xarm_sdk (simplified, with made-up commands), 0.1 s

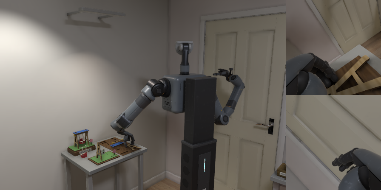R 243 -532 601, 94 35 3, 34 -92 20, 96, tips 17 -13 122, 29 106 123, 6 107 125, -18 107 121. L 464 218 18, -11 -2 -99, -20 98 0, 42, tips 17 -17 124, 26 -76 125, 6 -76 124, -13 -40 67. Base. Camera -1169 1047 776, 85 -50 -18, -51 -86 0
right.set_servo_cartesian([242.9, -532.4, 600.9, 80.8, -78.0, 119.7])
right.set_gripper_position(850)
right.move_thumb(16.8, -12.7, 121.9)
right.move_index(29.1, 105.9, 123.5)
right.move_middle(5.6, 107.0, 124.6)
right.move_ring(-18.0, 106.8, 121.1)
left.set_servo_cartesian([464.3, 217.7, 18.0, 179.9, -6.3, -168.3])
left.set_gripper_position(375)
left.move_thumb(16.8, -17.1, 123.6)
left.move_index(26.1, -75.6, 124.9)
left.move_middle(5.6, -76.3, 124.5)
left.move_ring(-13.1, -40.2, 66.6)
base.move(0.0, 0.0, 0.0)

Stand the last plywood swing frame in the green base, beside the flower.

right.set_servo_cartesian([242.9, -532.3, 601.0, 80.8, -78.0, 119.7])
left.set_servo_cartesian([464.1, 218.1, 17.4, 179.8, -6.3, -168.2])
left.set_gripper_position(299)
left.move_thumb(16.8, -22.1, 123.6)
left.move_index(25.1, -69.6, 124.9)
left.move_middle(5.6, -71.3, 124.5)
left.move_ring(-13.2, -40.2, 66.7)
